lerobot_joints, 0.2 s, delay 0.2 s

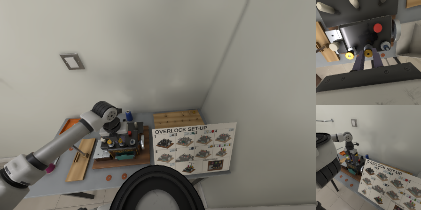R joints -103 93 90 137 88 88 138, 511 187 188, 0 0 -100, 14 -99 0, 24. Torso joints 665. Base. Camera 250 -1 717, 69 -1 -72, -1 -100 0
{"j1.pos": -103.1, "j2.pos": 92.8, "j3.pos": 89.9, "j4.pos": 136.9, "j5.pos": 87.9, "j6.pos": 88.0, "j7.pos": 137.9, "grip.pos": 22, "t1.pos": 664.9, "forward.pos": 0.0, "left.pos": 0.0, "turn_left.pos": 0.0}

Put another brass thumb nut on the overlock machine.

{"j1.pos": -103.1, "j2.pos": 92.4, "j3.pos": 90.1, "j4.pos": 136.6, "j5.pos": 87.8, "j6.pos": 88.0, "j7.pos": 167.4, "grip.pos": 35, "t1.pos": 664.6, "forward.pos": 0.0, "left.pos": 0.0, "turn_left.pos": 0.0}
